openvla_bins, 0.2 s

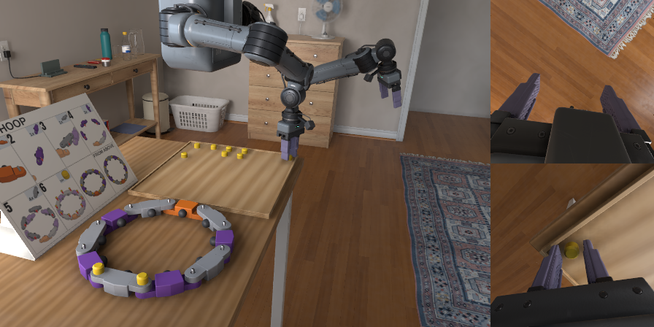R 153 -31 1416, -2 92 40, -69 28 -67, 34. L 581 -256 1623, 29 80 53, 18 50 -85, 94. Base. Camera 561, 2 -92 -40

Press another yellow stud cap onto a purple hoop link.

128 128 128 128 128 128 0 128 128 128 128 128 128 255 128 128 128
